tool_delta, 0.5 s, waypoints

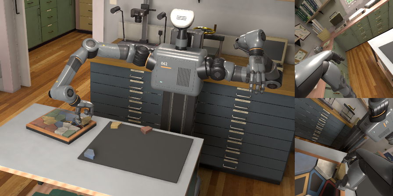R -271 928 1687, 9 99 5, 77 -10 63, 36, tips 17 10 124, 27 80 125, 6 45 63, -14 43 57. L 508 606 1493, 0 100 0, 1 0 100, 96, tips 17 13 122, 29 -106 123, 6 -107 125, -18 -107 121. Base. Camera 990, 3 42 91, 100 -6 0

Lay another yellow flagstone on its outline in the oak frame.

R502499509500498500485t501508500i499493499m500500500r500500500 L500500500 B500500500
